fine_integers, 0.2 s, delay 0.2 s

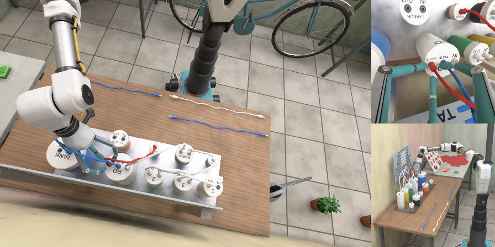R 654 -522 211, 27 24 -93, 70 61 36, 29, tips 0 -21 199, 18 10 200, -18 10 199. Base. Camera 808 -358 909, -36 17 -92, 13 98 13
65379,-52186,21059,12197,26820,5065,2871,0,-2084,19908,1836,1018,19956,-1783,998,19906,0,0,0

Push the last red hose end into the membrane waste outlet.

63237,-53144,22434,12226,26818,5089,3052,0,-2182,19934,1886,1027,19956,-1883,1097,19906,-1,-8,-1
